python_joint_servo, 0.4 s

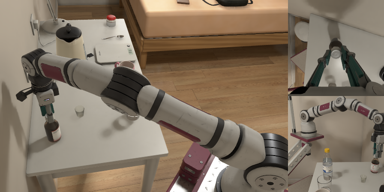R joints 71 69 -33 48 32 70 113, 352 -705 144, 0 -1 -100, -49 -87 1, 31. Torso joints 428. Camera 753 -117 917, -64 -33 -70, -53 84 9
arm.servo_j([1.233, 1.201, -0.569, 0.832, 0.562, 1.216, 1.980])
arm.gripper.move(0.031)
torso.move(0.428)

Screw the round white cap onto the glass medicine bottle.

arm.servo_j([1.233, 1.191, -0.572, 0.828, 0.559, 1.231, 1.982])
arm.gripper.move(0.065)
